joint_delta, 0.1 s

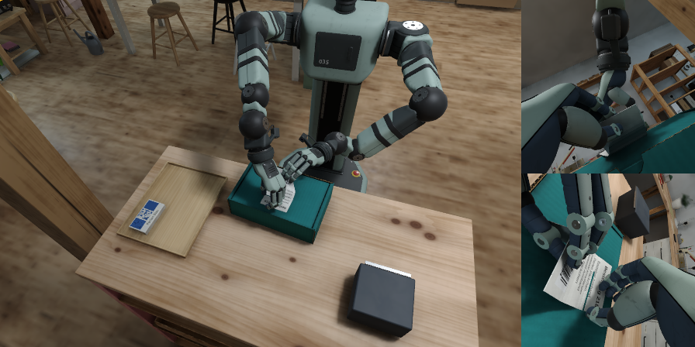R joints 120 3 29 57 11 -35 -65, 676 -70 90, 15 -20 -97, 54 83 -9, 25, tips 13 20 105, 18 57 105, 3 58 105, -11 59 102. L joints 91 16 45 94 -66 48 -93, 605 -43 108, 74 -54 -40, -46 1 -89, 0, tips 13 -34 103, 17 -46 105, 4 -45 105, -10 -40 101. Torso joints 684. Base. Camera 1118 91 773, -58 -24 -78, -31 95 -5

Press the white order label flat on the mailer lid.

R490495495494503497498505t500499499i501511502m500500501r500500500 L501501500501502500502512t500510501i500492499m500492499r500491500 B500500500
